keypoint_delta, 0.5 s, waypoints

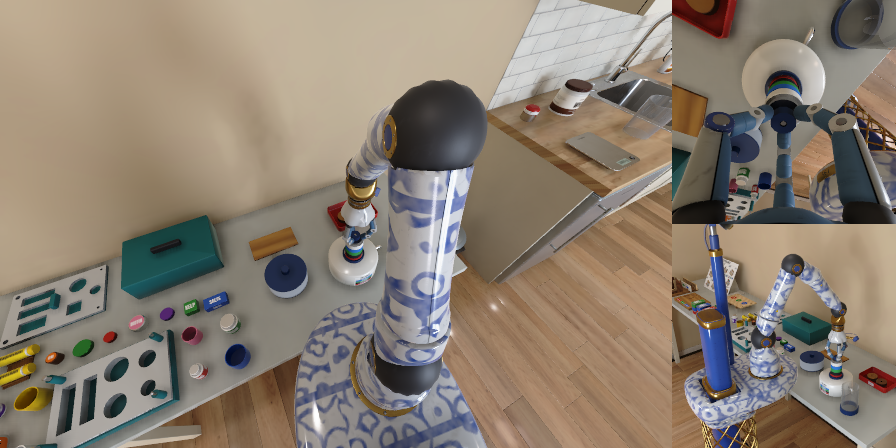R 59 639 447, 0 100 0, 39 0 -92, 27, tips 0 -22 146, 18 11 147, -19 11 147. Base. Head -17 53. Camera 829, 0 80 61, 100 0 0

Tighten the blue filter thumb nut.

R500500500473500495526501505t500495500i507503500m494503500 B500500500
